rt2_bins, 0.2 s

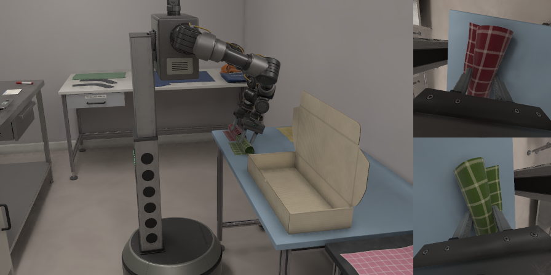R 388 -87 33, -38 2 -93, -93 4 38, 45. L 405 114 34, -38 2 -93, 93 -3 -38, 46. Base. Camera -221 -1989 776, 20 92 -34, 98 -21 -1

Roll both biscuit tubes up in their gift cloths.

0 127 128 129 128 119 128 157 127 128 129 128 119 128 155 128 128 128
